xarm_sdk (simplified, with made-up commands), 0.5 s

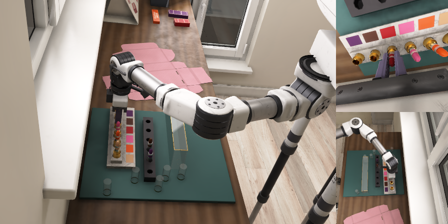R 799 -125 879, 2 0 -100, -1 100 0, 13. Base. Camera 803 848 1723, -14 -76 -63, -99 7 13
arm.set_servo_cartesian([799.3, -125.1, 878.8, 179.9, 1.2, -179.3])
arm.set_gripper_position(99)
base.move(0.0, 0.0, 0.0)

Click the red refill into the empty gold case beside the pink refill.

arm.set_servo_cartesian([798.5, -124.7, 877.8, 179.6, 0.7, -179.3])
arm.set_gripper_position(200)
